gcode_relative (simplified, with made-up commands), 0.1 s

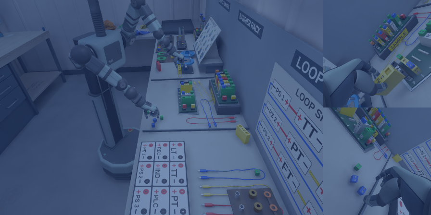R 537 -184 79, 0 0 -100, 86 51 0, 33, tips 13 8 104, 13 71 105, 5 36 62, -8 33 56. L 473 275 186, 0 1 -100, -84 -55 0, 10, tips 13 -22 104, 13 -51 105, 6 -37 53, -8 -36 47. Base. Camera 1097 -883 796, -46 66 -59, 84 53 -7

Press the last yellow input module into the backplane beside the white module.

T1 G91 G1 X0.0 Y0.0 Z0.0 A0.0 B0.0 C0.0 S32.4
T2 G91 G1 X4.4 Y-5.9 Z-0.2 A-0.4 B-0.3 C-4.3 S0.0
